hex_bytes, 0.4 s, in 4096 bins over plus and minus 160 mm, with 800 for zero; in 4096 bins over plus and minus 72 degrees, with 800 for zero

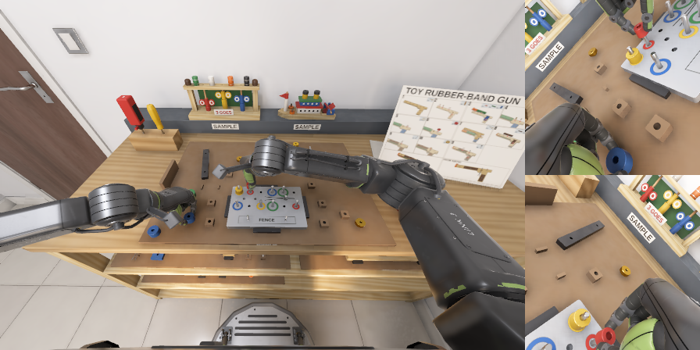R -41 425 372, -2 100 2, -35 -3 94, 6, tips 16 31 124, 16 59 125, 6 45 62, -10 43 56, -22 42 51. L -221 463 275, -1 100 -1, -33 -1 -94, 11, tips 15 -28 124, 15 -65 125, 7 -43 65, -10 -41 57, -21 -41 52. Base. Head 0 46. Camera 493, 0 72 69, 100 0 0

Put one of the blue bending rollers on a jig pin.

7FE7FA887800800800FFF800800800800800800800800800800800800800800800800800800800800800FFF8008008008008008008007F47F37FF7F37F3800800800800800800800800
